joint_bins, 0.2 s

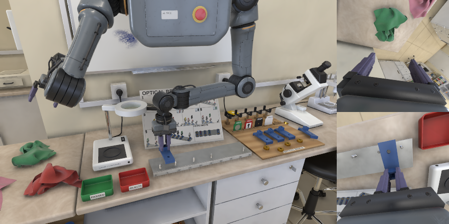R joints 2 13 -99 104 -12 -91 101, -24 59 87, 0 0 -100, -16 99 0, 18. L joints -41 17 33 129 14 -88 0, 191 592 257, 0 57 -82, -48 72 50, 94. Torso joints 578. Base. Camera -766 142 562, 91 -13 -39, -14 -99 -2

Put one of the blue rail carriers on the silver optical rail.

129 127 127 127 128 128 129 0 128 128 128 128 128 128 128 255 128 128 128 128
